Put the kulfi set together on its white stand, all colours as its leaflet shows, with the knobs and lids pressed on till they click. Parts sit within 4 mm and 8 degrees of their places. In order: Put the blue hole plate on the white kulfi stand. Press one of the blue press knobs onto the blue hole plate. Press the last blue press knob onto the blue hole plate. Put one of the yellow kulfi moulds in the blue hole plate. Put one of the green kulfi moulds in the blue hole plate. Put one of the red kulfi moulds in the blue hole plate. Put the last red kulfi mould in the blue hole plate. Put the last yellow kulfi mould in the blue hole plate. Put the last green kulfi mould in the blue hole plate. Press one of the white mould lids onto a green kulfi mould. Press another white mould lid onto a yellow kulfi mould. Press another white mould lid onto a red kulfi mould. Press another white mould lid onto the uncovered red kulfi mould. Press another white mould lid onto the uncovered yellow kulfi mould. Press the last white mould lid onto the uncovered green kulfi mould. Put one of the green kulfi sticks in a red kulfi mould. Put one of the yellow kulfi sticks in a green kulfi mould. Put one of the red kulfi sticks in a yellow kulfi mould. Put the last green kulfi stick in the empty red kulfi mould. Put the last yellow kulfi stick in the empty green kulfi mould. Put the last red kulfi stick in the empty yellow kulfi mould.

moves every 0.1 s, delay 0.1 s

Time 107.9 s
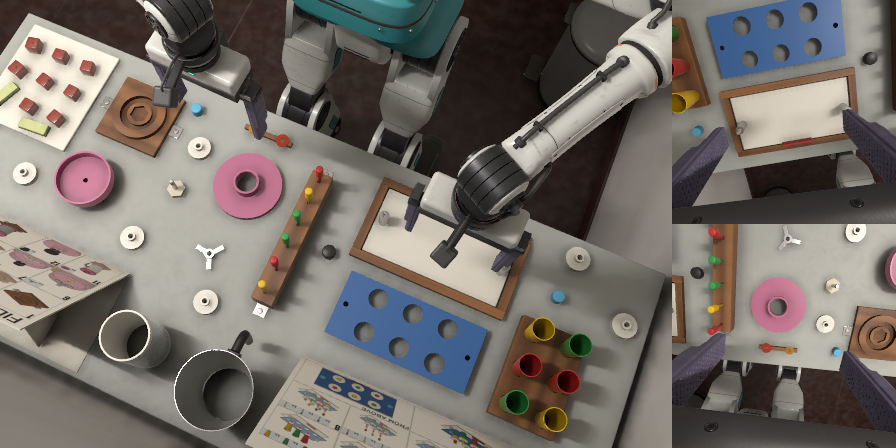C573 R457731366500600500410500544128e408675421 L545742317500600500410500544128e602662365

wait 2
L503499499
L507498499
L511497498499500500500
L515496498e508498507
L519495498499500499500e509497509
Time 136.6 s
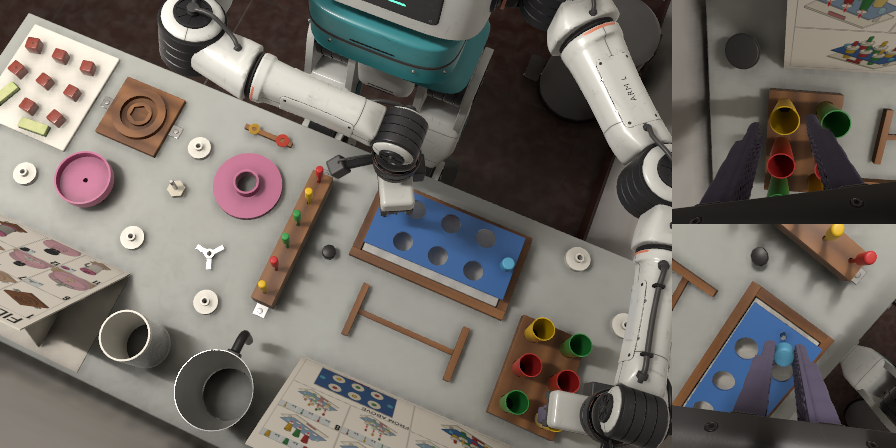C573 R522769343500600500494500600021e455691374 L587770255500600500402500520049e606705327

R500525499e503509498
R500529500
R500526500
R500520500
R500514500
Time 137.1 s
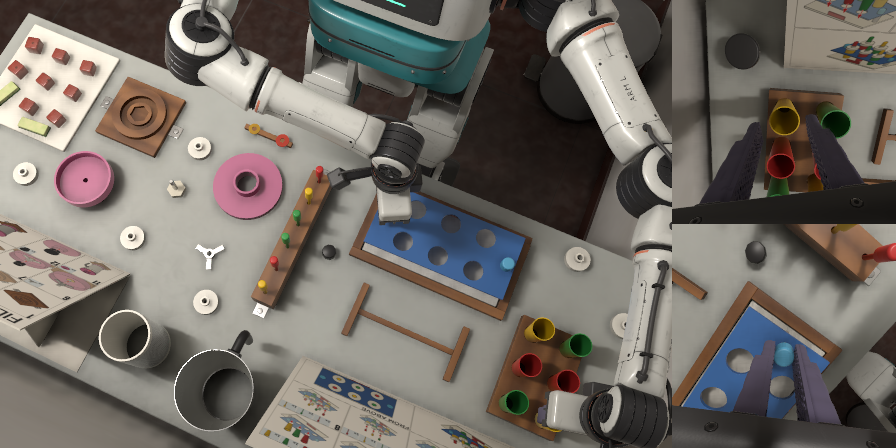C573 R522781343500600500494500600021e456696373 L587770255500600500402500520049e606705327

R500511500
R500510500
R500509500
hold
R500505500
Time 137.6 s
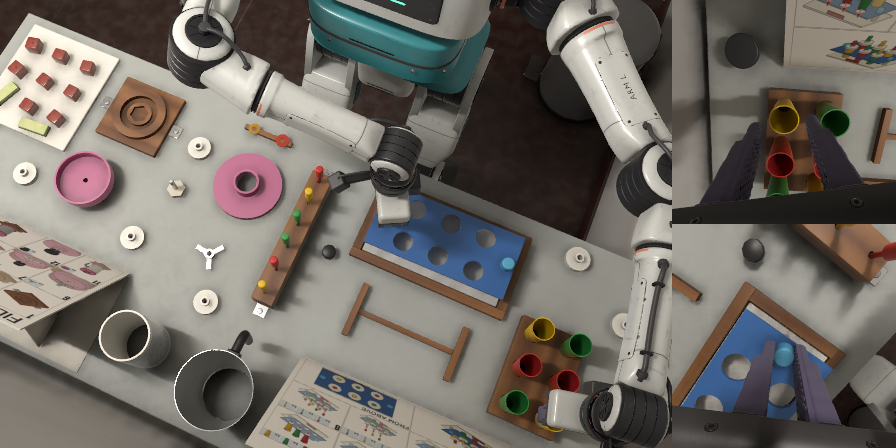C573 R522784343500600500494500600021e456698373 L587770255500600500402500520049e606705327

R500501500
R500500500
hold
hold
hold
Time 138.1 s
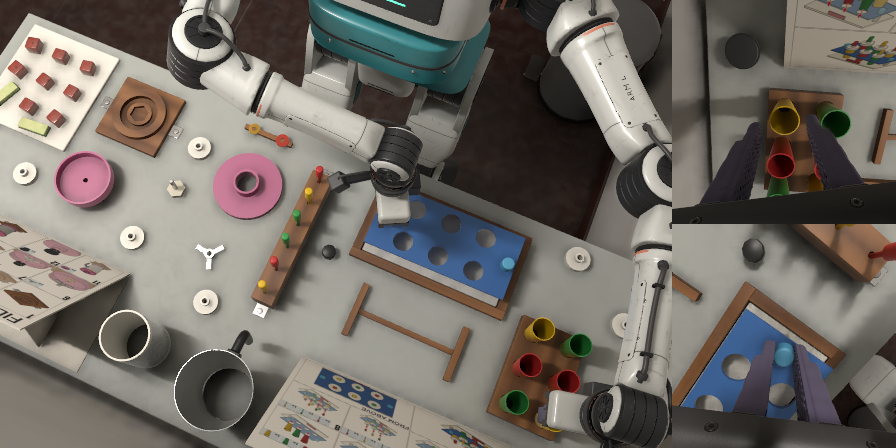C573 R522784343500600500494500600021e456698373 L587770255500600500402500520049e606705327

R500499500500500500514 L499510500
L499520500
L500524501
L500521500
R500500500 L500515500
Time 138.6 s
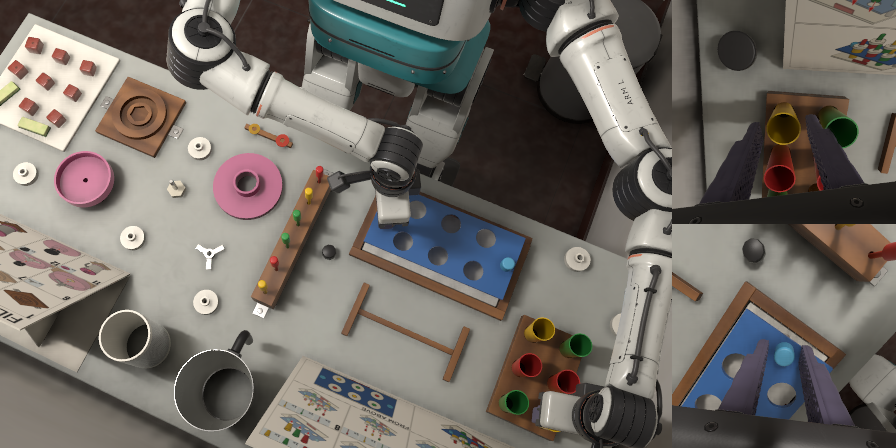C573 R522784343500600500494500600035e456698373 L587777255500600500402500520049e606708327

L500509500
L500504500
hold
hold
L500500500500500500460
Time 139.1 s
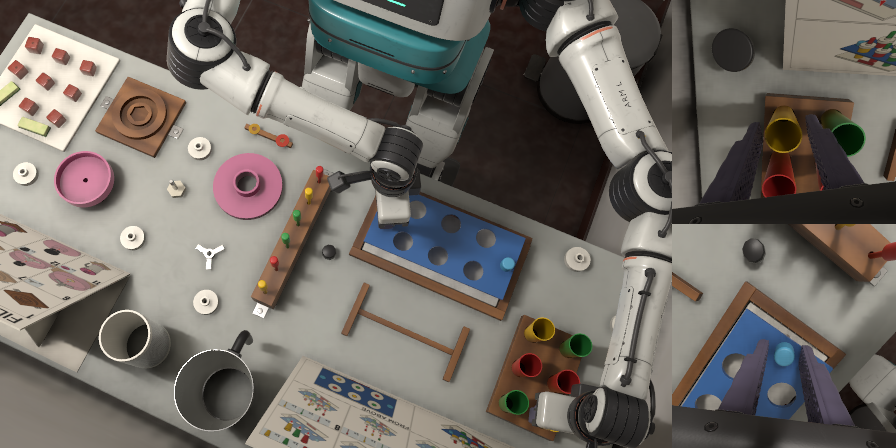C573 R522784343500600500494500600035e456698373 L587782255500600500402500520049e606710327

L500500500500500500460e500497500
L500500500500500500460e500496500
L500500500500500500460
hold
hold
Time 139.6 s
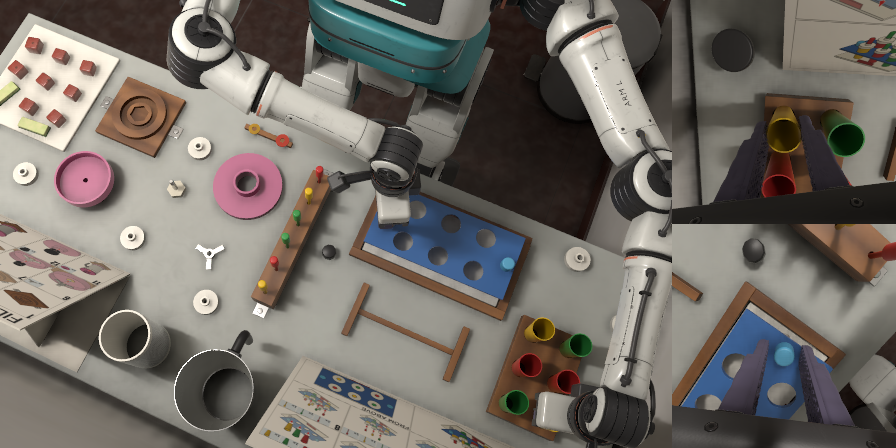C573 R522784343500600500494500600035e456698373 L587782255500600500402500520034e605709327

hold
hold
hold
R499486500 L500485500
R497472501500500500493 L500469500
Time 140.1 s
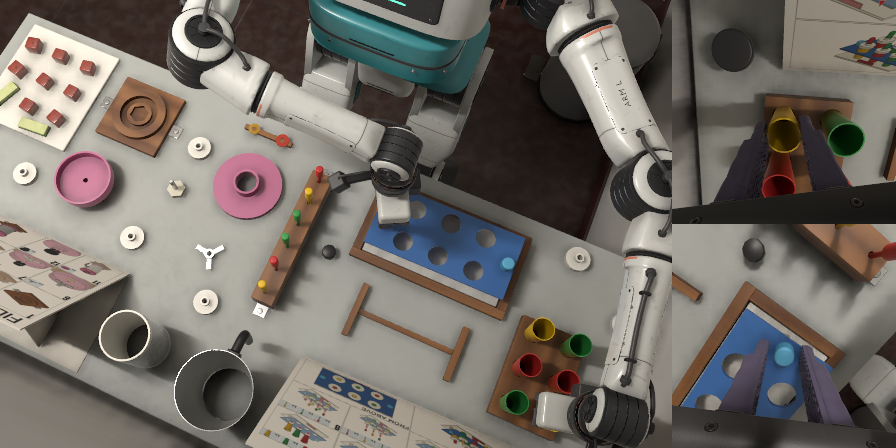C573 R522783343500600500494500600035e456698373 L587781255500600500402500520034e605709327

R487465506 L499457502
R474466511 L497452504
R463474515 L493451510
R457485519 L487456517
R454493520 L479473528e518489508
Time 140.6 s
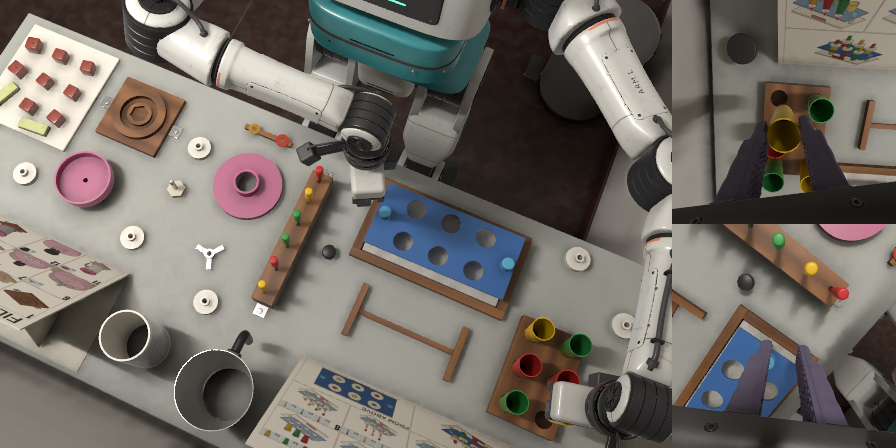C573 R510767348500600499494501600028e444688378 L585757258500600499402500520034e608700328

R453498519 L472489537e522494511
R453501519 L469499541
R453503520 L469501542
R453505520 L468502542
R454506520e466502534 L468502542
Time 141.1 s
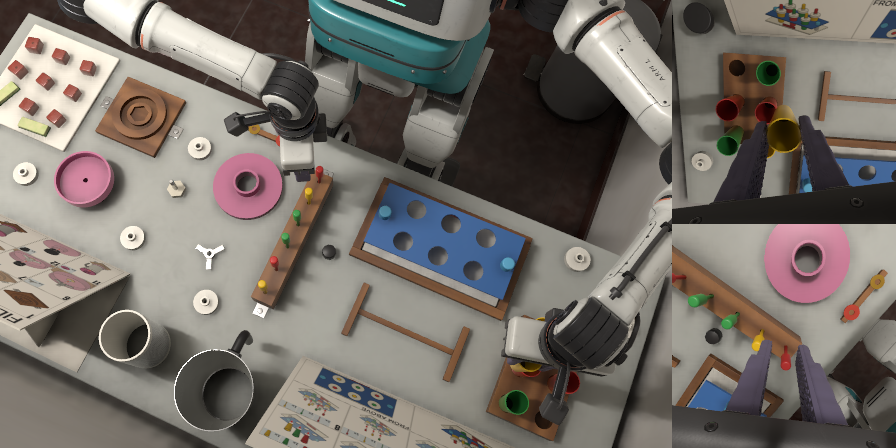C573 R484767359501600499494501600028e420687392 L570752278501600499402501520034e618698333

R454507520e468503537 L468502542
R454507520e470505540 L468502542
R453508520e473507542 L467502542
R453508519 L467502542
R454510519 L468502542
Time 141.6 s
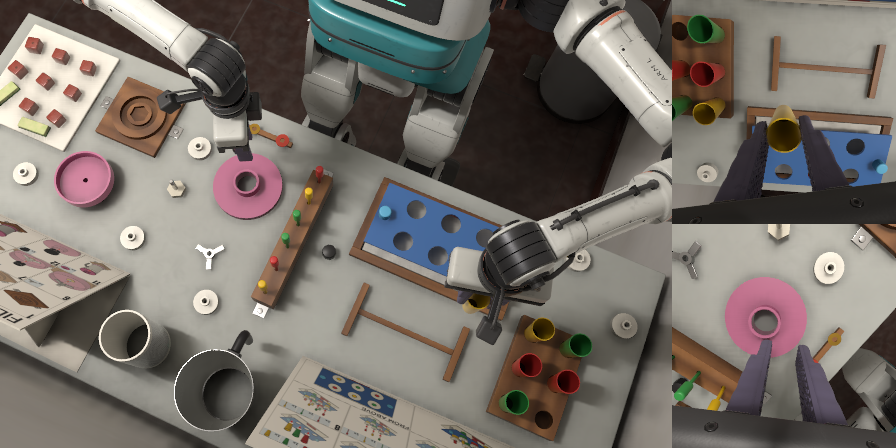C573 R459770370501600499494501600028e402690414 L552753301501600499402501520034e619698334

R455511520 L468502542
R456514519 L468501542
R461518517 L468502541e480495491
R476521510 L471509538
R491520503 L475517532
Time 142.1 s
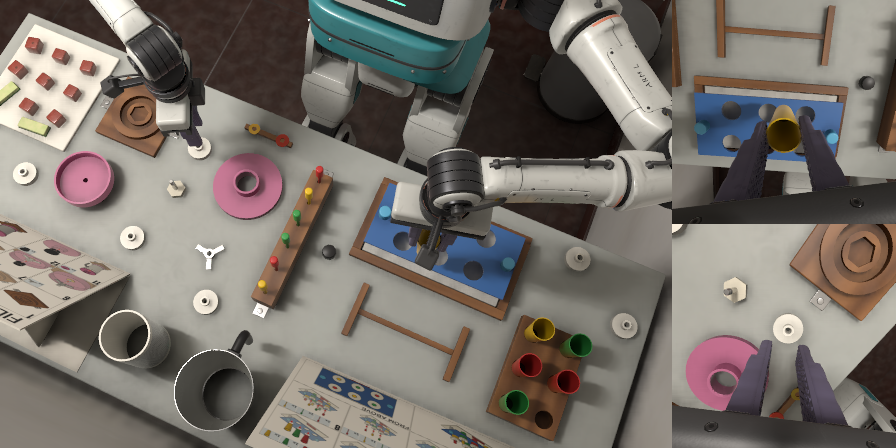C573 R436778379501600500494500600028e393697439 L535754323501600499402501520034e610697329

R499512500e501500496 L485522519
L495522507
R500500500 L500514501
hold
hold
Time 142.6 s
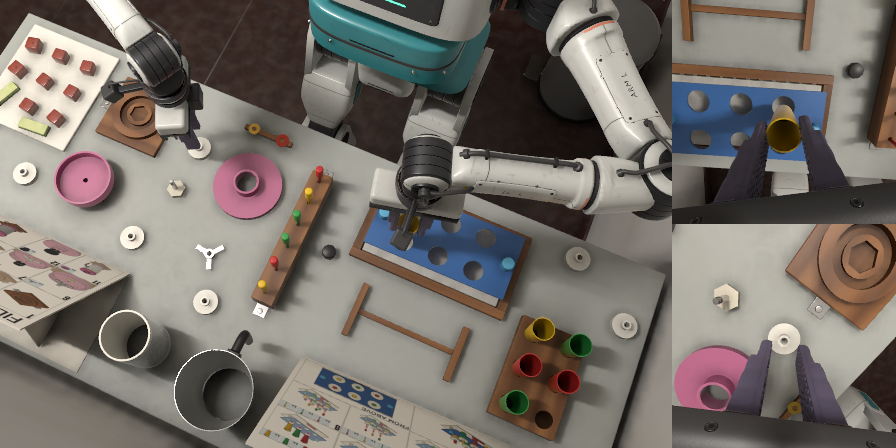C573 R435783380500600500494500600028e393698440 L530763330500600500402500520034e604701327

hold
L500513499
L500526499
L501533500
L501533500e500510500
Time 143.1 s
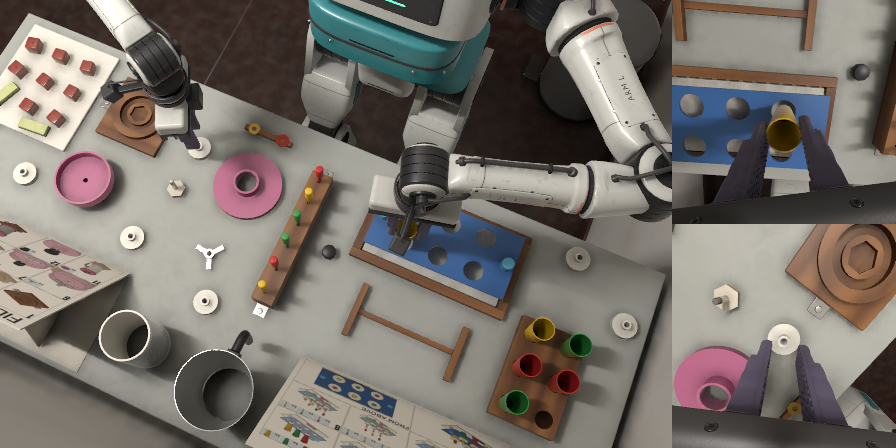C573 R435783380500600500494500600028e393698440 L530769330500600500402500520034e605704327

L500525500e500508501
Re500499499 L499515500
L500509500
L501506500500499500514
L500501500
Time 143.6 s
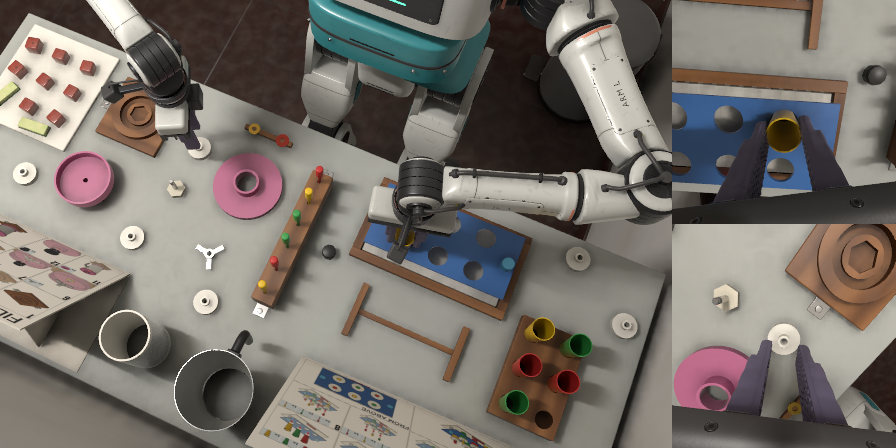C573 R435783380500600500494500600028e393698440 L530781330500600500402500520034e605709327

L500500500500500500500
L500500500
hold
hold
hold
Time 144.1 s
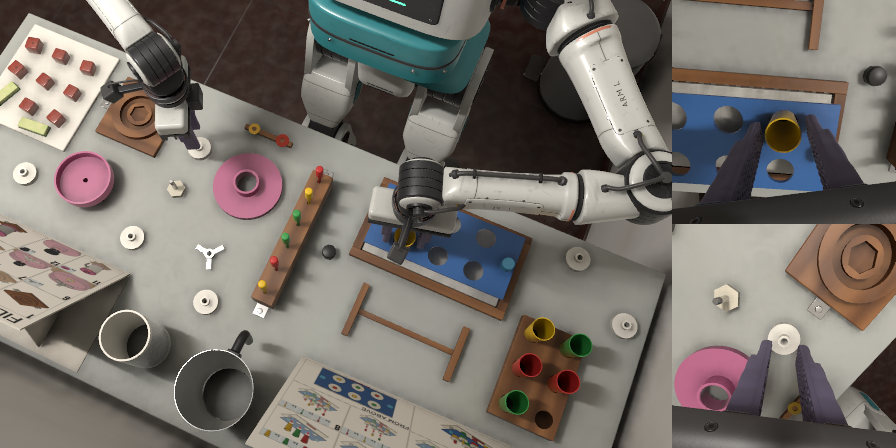C573 R435783380500600500494500600028e393698440 L530781330500600500402500520048e605709327

hold
L500485499
L503471496
L512471481
L521479466
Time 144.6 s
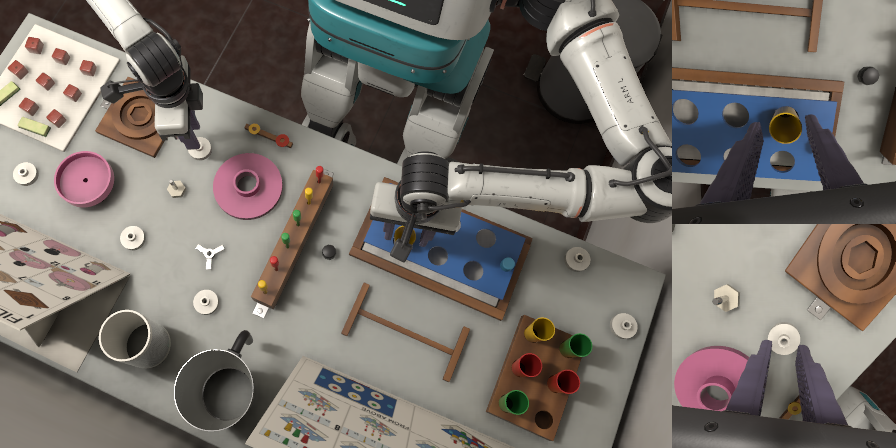C573 R435783380500600500494500600028e393698440 L531773329500600500402500520048e606706327

L526485457e520491509
L528489456e517492508
R500500500 L528491456
L528493455
L528494455
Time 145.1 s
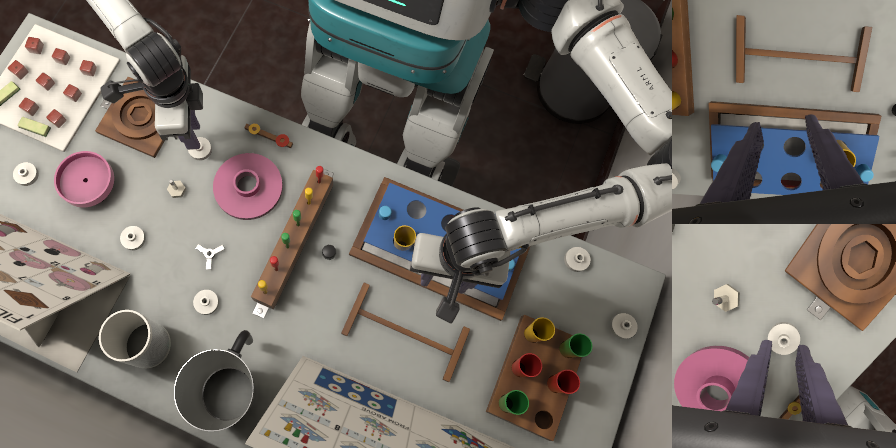C573 R435783380500600500494500600028e393699440 L545766305500600501402500520048e615702331

L528495455
L527495455
L527496455
L528497455
L528499454e487495494
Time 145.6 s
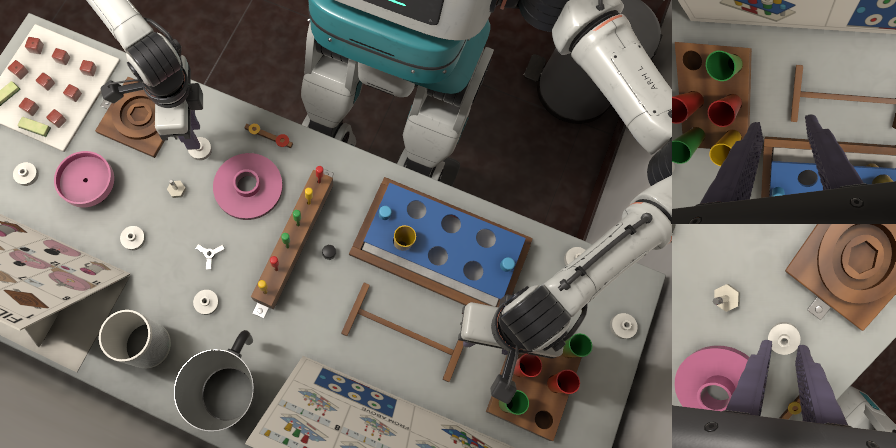C573 R435783380500600500494500600028e393698440 L561763281500600501402499520048e616702332

L527503455
L525507458
L516516474
L506521489
L500514497
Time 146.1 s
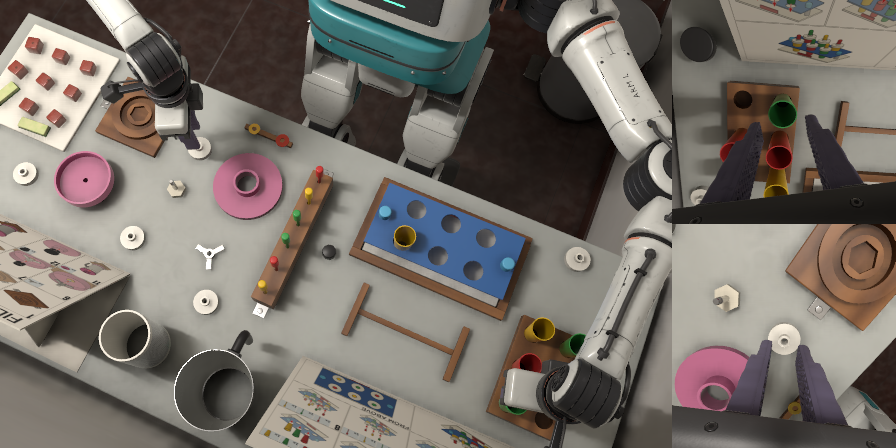C573 R435783380500600500494500600028e393699440 L573768262500600501402499520048e607703328

hold
hold
hold
L500510499
L500520499
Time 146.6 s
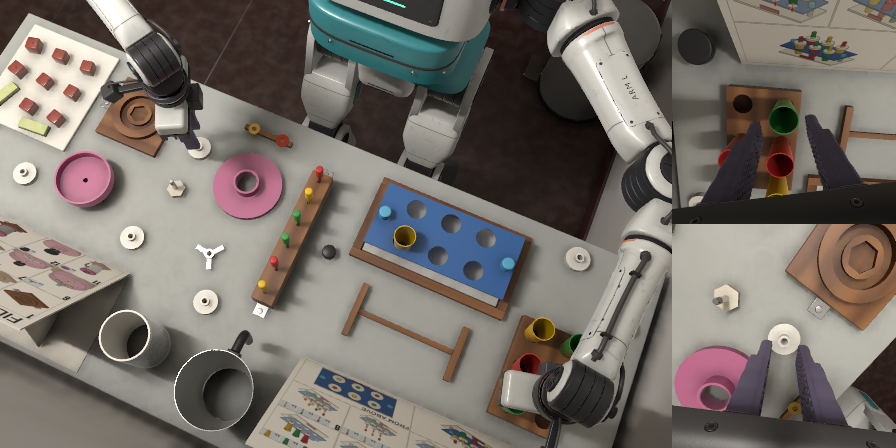C573 R435783380500600500494500600028e393699440 L573770261500600500402500520048e607704328

L500524500
L500521500
L500515500
L500509500
L500504500
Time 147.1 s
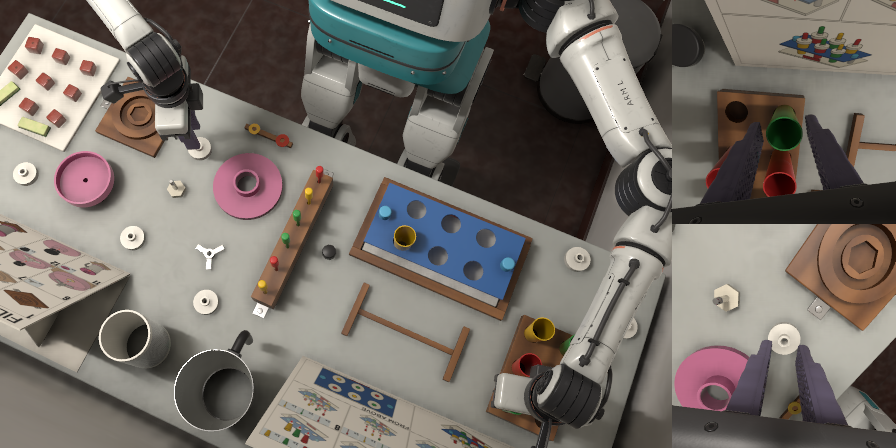C573 R435783380500600500494500600028e393699440 L573781261500600500402500520048e607709328

L500501500
L500500500500500500460
L500500500500500500460
L500500500500500500460
hold
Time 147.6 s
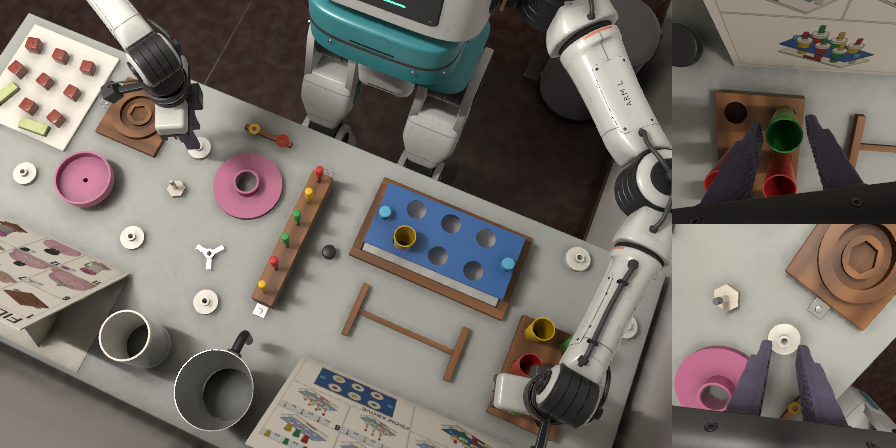C573 R435783380500600500494500600028e393699440 L573782261500600500402500520040e607709328

L500500500500500500490
L500500500500500500490
L500500500500500500490
L500500500500500500490
hold
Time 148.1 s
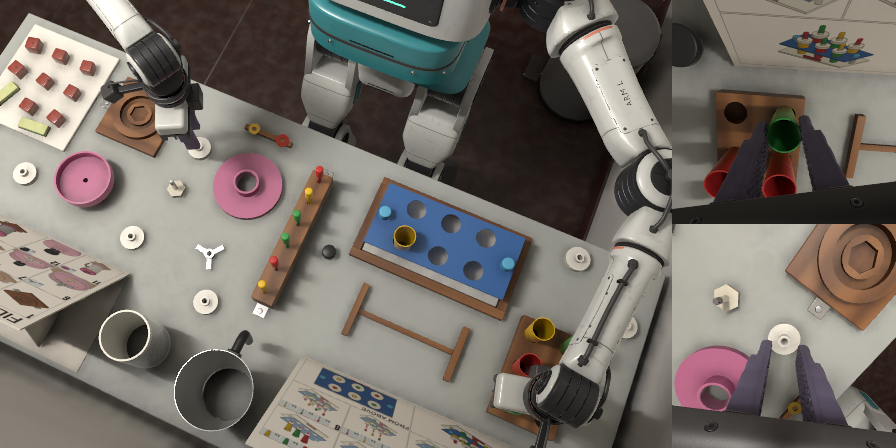C573 R435783380500600500494500600028e393699440 L573782261500600500402500520034e607709328

hold
hold
hold
hold
hold
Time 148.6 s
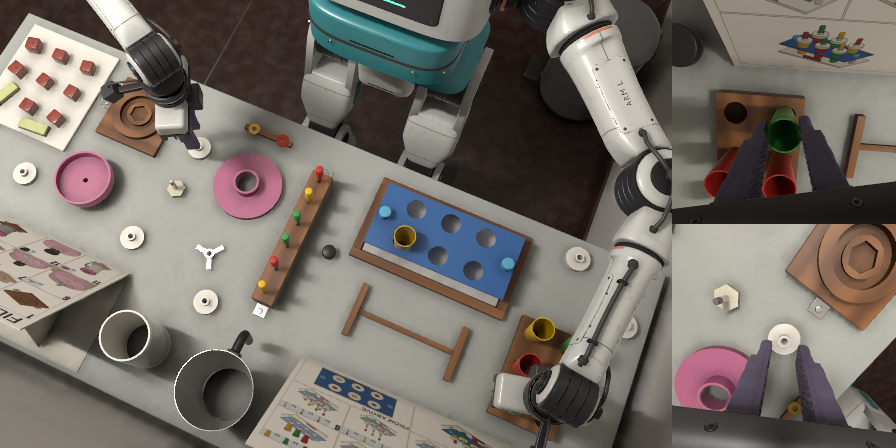C573 R435783380500600500494500600028e393699440 L573782261500600500402500520034e607709328

L500485500
L499470501e502484500
L493460506
L484459512
L474466520
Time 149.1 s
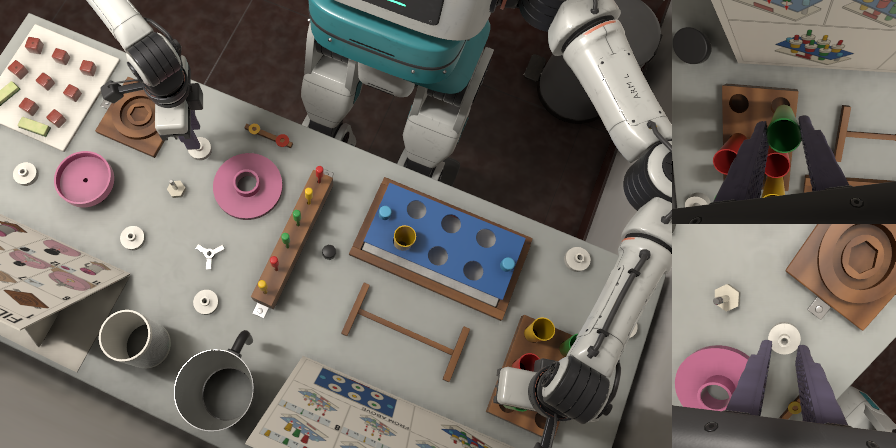C573 R435783380500600500494500600028e393699440 L571768263500600500402500519034e608704328

L467476527
L467484535
L471490541
L478493545e513496506
L484495548
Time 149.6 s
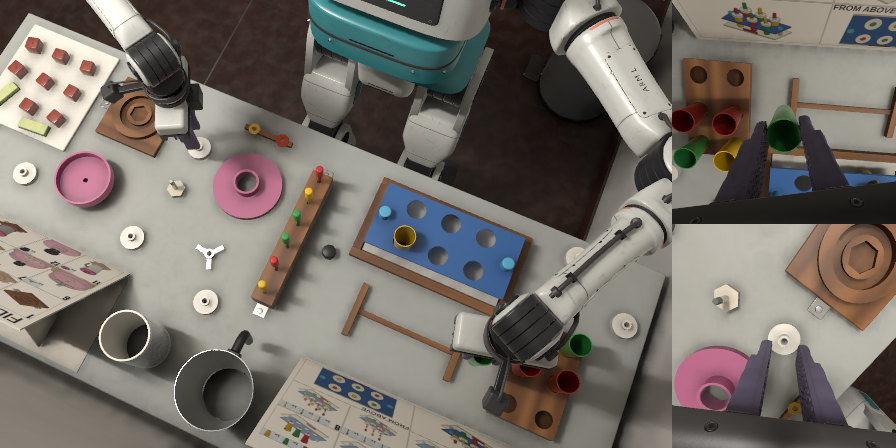C573 R435783380500600500494500600028e393699440 L556758278501600499402501520034e610700329

L488495550
L489496551
L490498551
L490500551
L490504550e505498503
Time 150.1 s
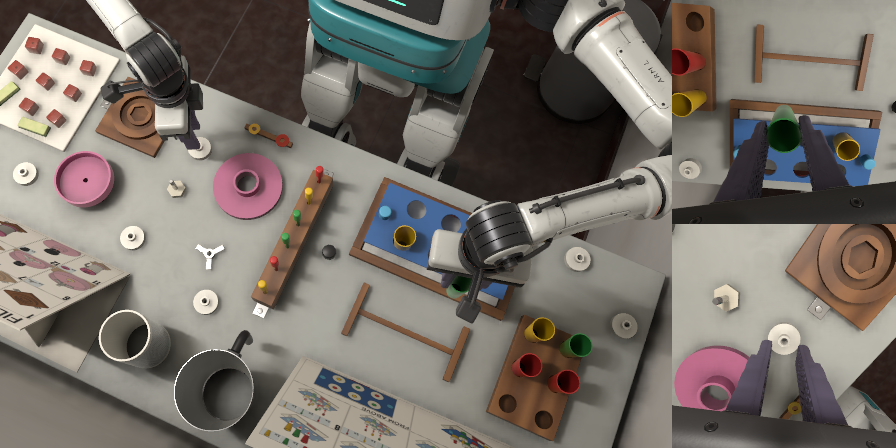C573 R435783380500600500494500600028e393698440 L548756308500600499402501520034e618699333

L491510545
L494517529
L498520511
L499514502
hold
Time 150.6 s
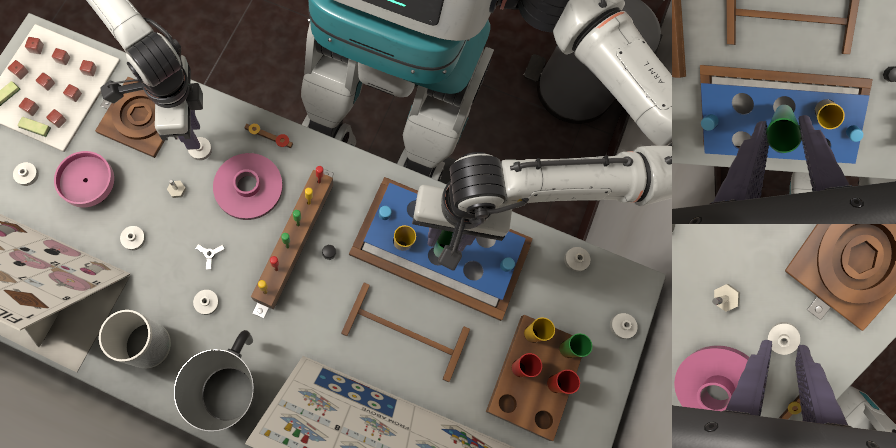C573 R435783380500600500494500600028e393699440 L545763324501600500402500520034e619701334

hold
L500500500
L501502500
L501513500
L501525500
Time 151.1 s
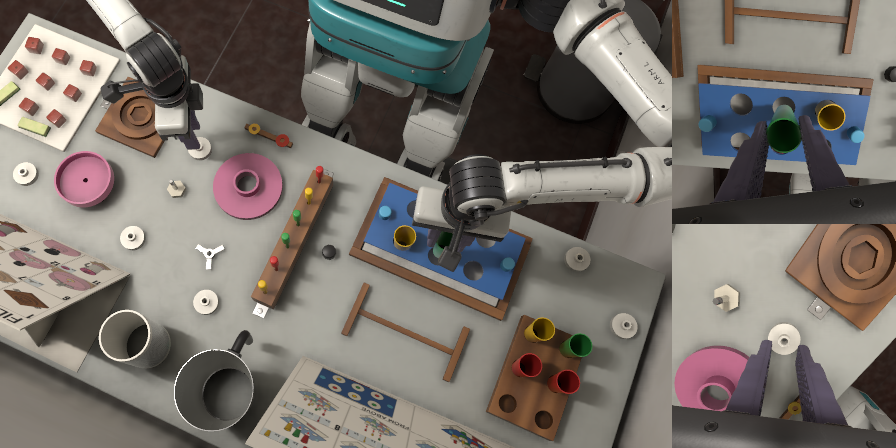C573 R435783380500600500494500600028e393699440 L545764324500600500402500520034e619701334

L500532500
L500533500
L500526500
L500517500
L500509500
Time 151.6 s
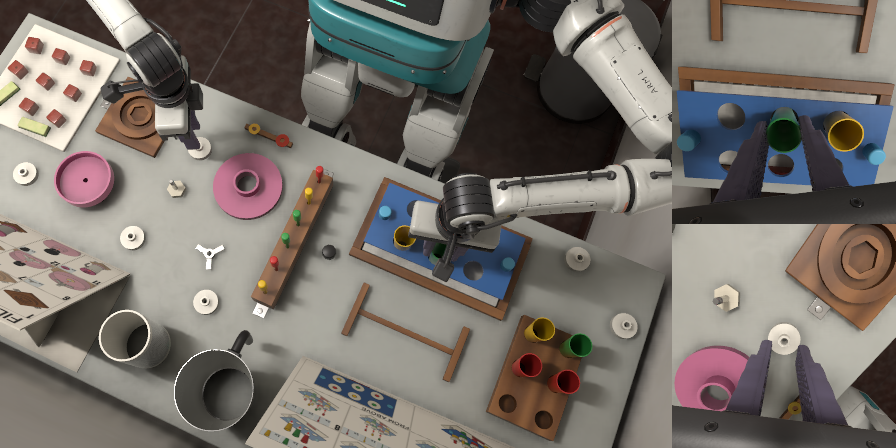C573 R435783380500600500494500600028e393699440 L545779324500600500402500520034e619707334

L500504500499500500514
hold
L500500500
hold
hold
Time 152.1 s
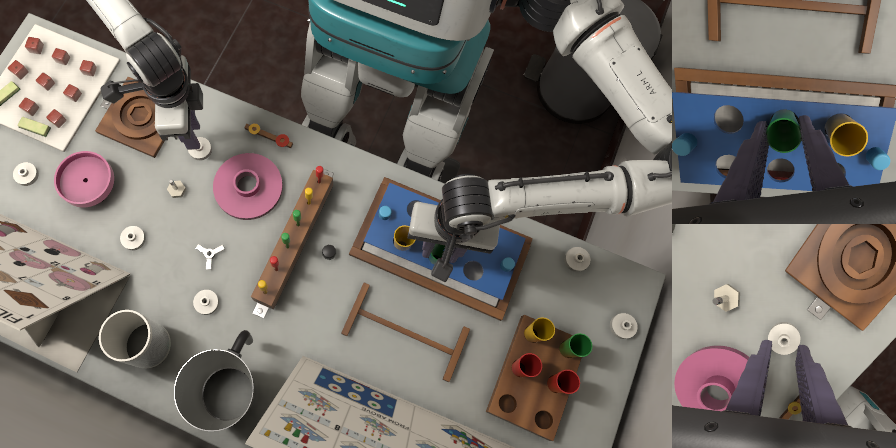C573 R435783380500600500494500600028e393699440 L545781324500600499402500520034e619708334

hold
hold
hold
L501485499
L503470496e503487501
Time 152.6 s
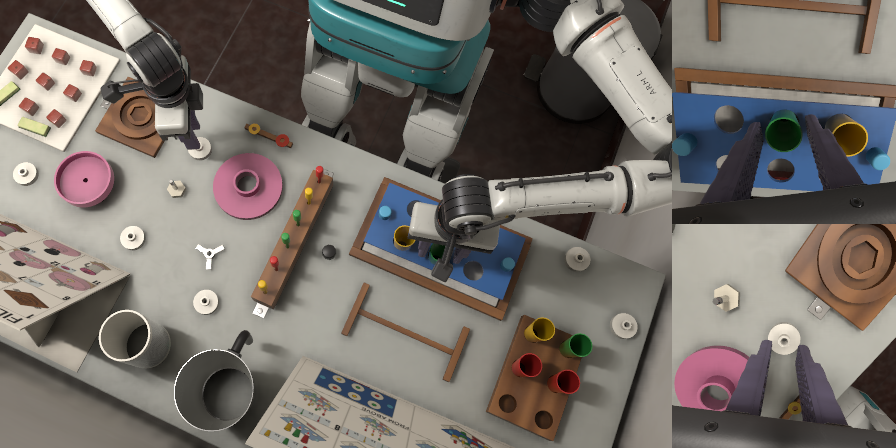C573 R435783380500600500494500600028e393699440 L545780324500600500402501520048e619708334

L513469482e509486505
L524476467e515490510
L529483459501500500500
L530488457
L531491457
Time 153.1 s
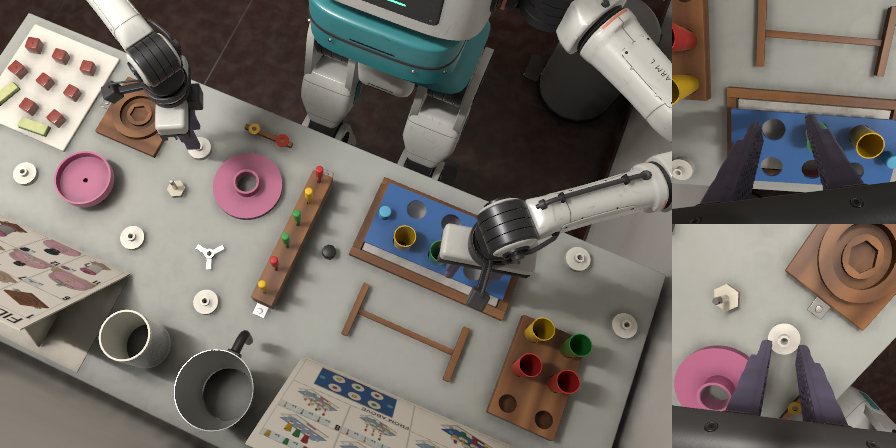C573 R435783380500600500494500600028e393699440 L556767309500600500402500520048e625703337

L532492457
L531494456
L531496456
L531501456e495498497
L528507460e493499495
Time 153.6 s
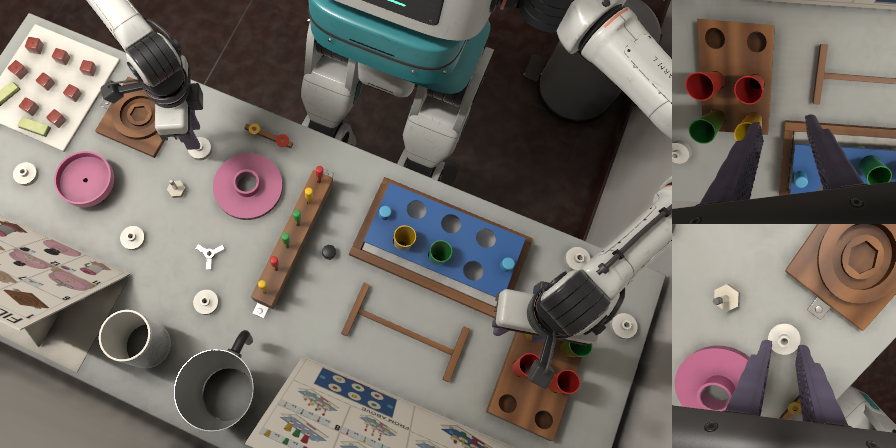C573 R435783380500600500494500600028e393699440 L573763285500600501402499520048e626703338

L518515474e494502496
L507521489
L501515497
hold
hold
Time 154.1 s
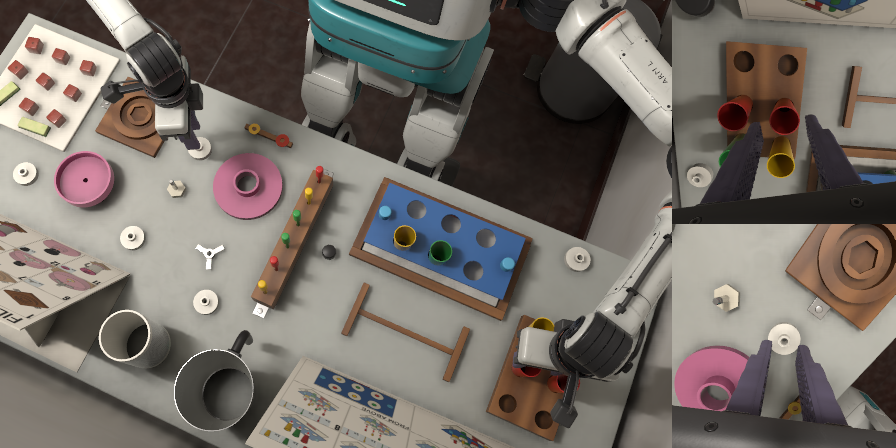C573 R435783380500600500494500600028e393698440 L579770276500600500402500520048e623704336

hold
L500511500
L499521501
L499523501
L500520500
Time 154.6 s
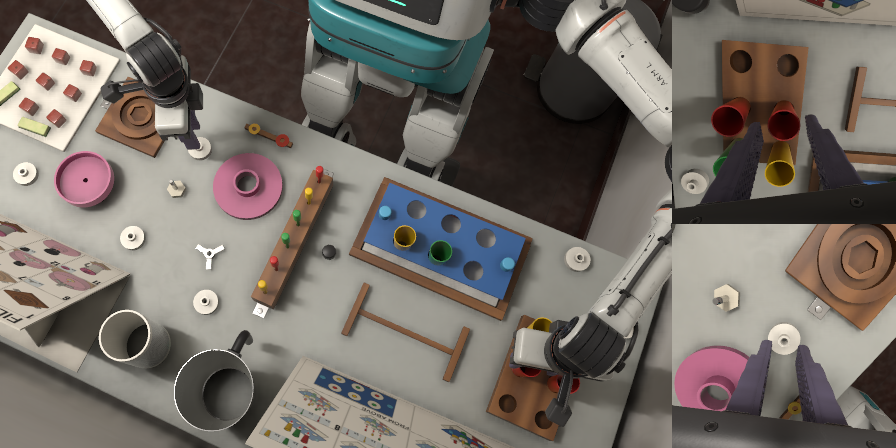C573 R435783380500600500494500600028e393698440 L579776276500600500402500520048e624705336

L500515499
L500510500
hold
hold
hold
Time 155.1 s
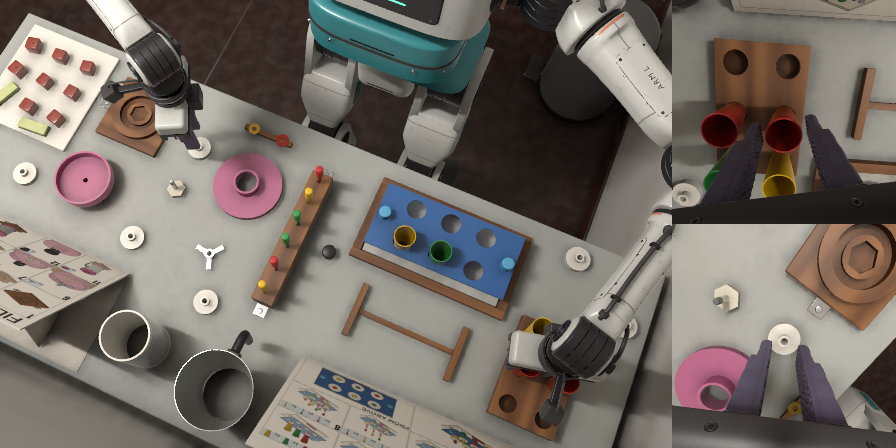C573 R435783380500600500494500600028e393698440 L579782276500600500402500520048e623708336

L500500500500500500460
L500500500500500500460
L500500500500500500460
L500500500500500500462
hold
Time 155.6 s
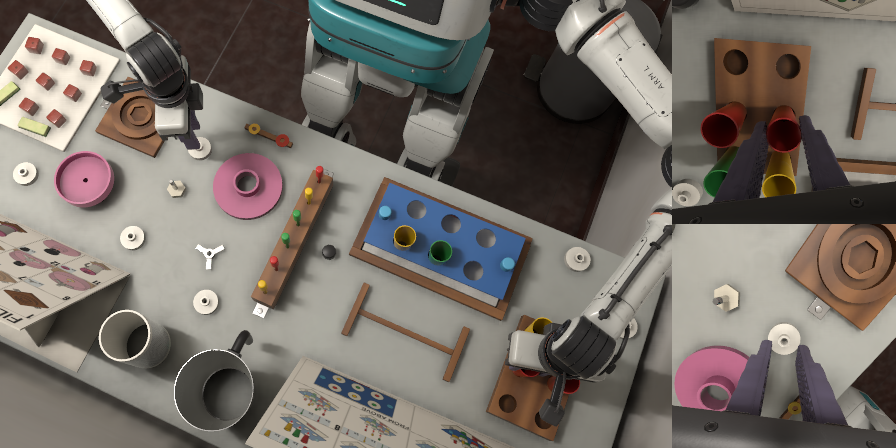C573 R435783380500600500494500600028e393698440 L579782276500600500402500520034e623708336

hold
hold
hold
L500487500
L500472500
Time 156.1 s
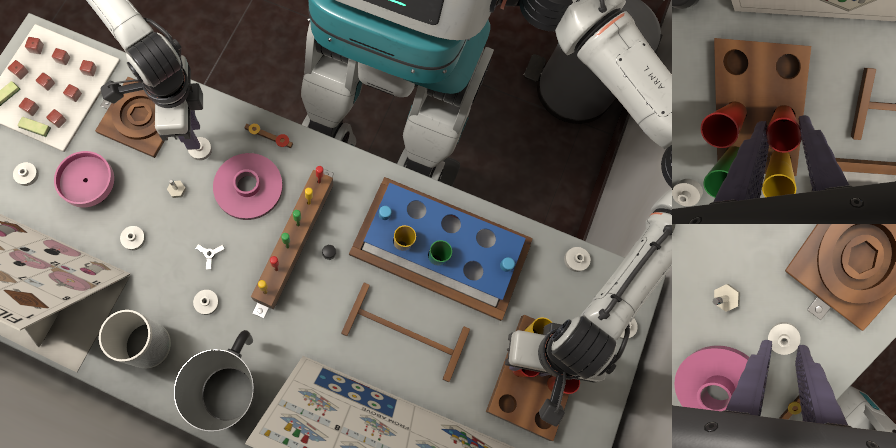C573 R435783380500600500494500600028e393698440 L579781276500600500402500520034e623708336

L499460502
L498454504
L496453509e502484502
L492457517e503485503
L487471529e507490506
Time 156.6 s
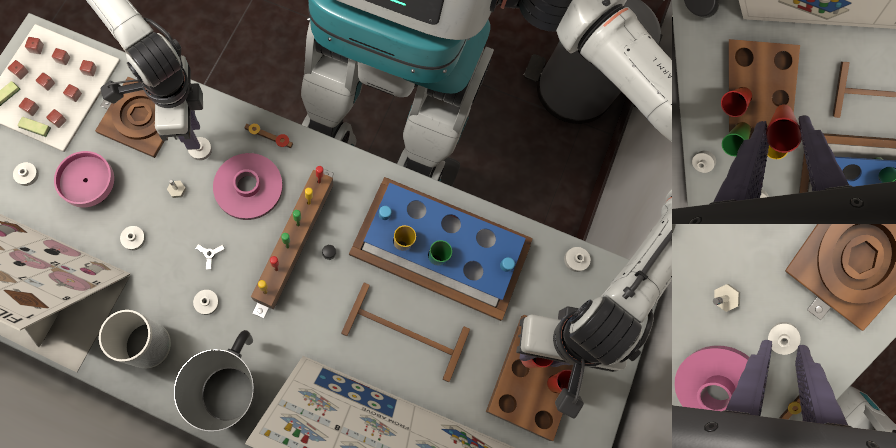C573 R435783380500600500494500600028e393698440 L578758279500600499402500520034e624701337

L483486538
L480495542
L479500544
L478503545
L479505545
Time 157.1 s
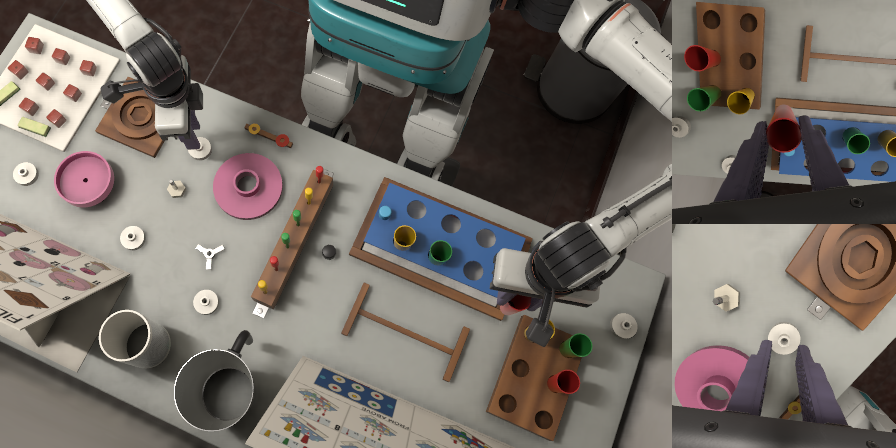C573 R435783380500600500494500600028e393699440 L568752300501600499402501520034e629699341

L481512541
L484520534501500501500
L490523520
L496521507
L499513501
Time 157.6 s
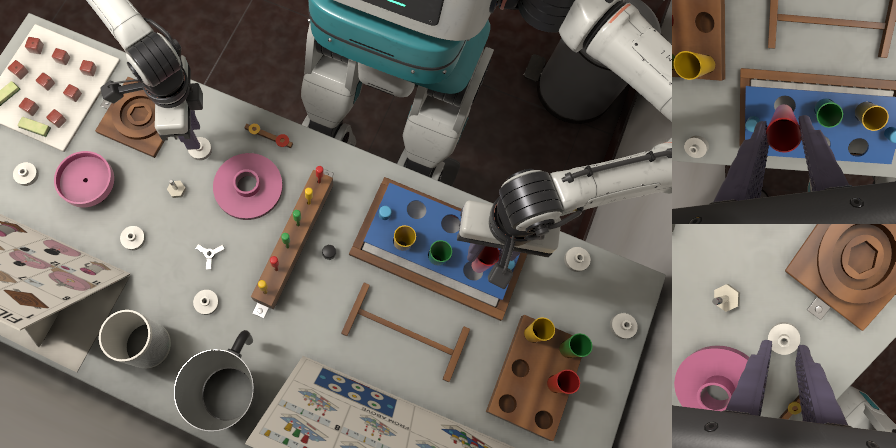C573 R435783380500600500494500600028e393699440 L560761317500600499402500520034e630701342

hold
hold
hold
L500513500
L500526500e501504501
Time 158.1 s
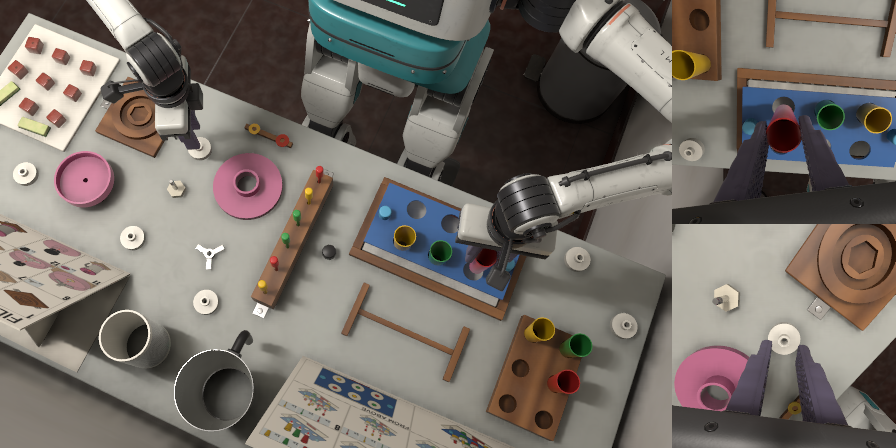C573 R435783380500600500494500600028e393699440 L560763317500600500402500520034e631702342

L501533500e501505501
L500533500
L500526501
L500516500
L500509500
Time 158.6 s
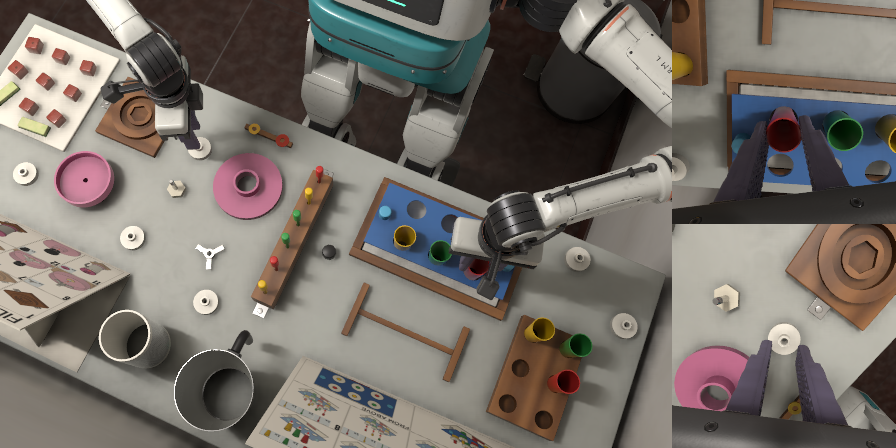C573 R435783380500600500494500600028e393699440 L560779317500600500402500520034e631706342

L500505500500500500514
hold
hold
hold
hold
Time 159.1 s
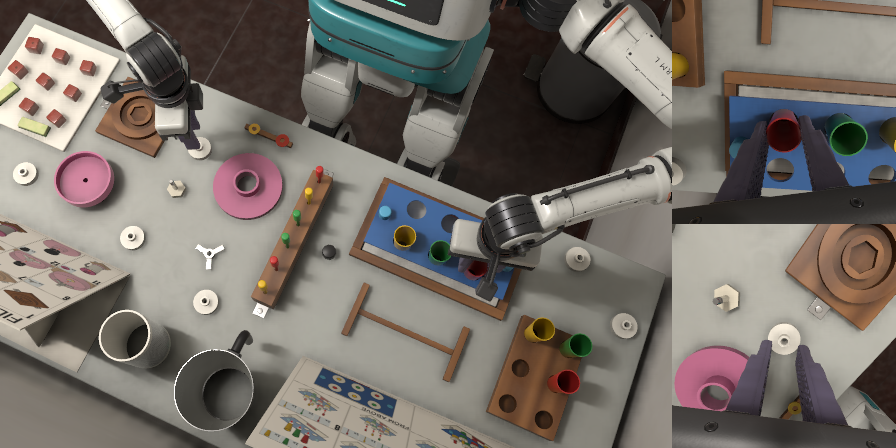C573 R435783380500600500494500600028e393699440 L560781317500600500402500520039e631707342

hold
hold
hold
L500484499
L503470496
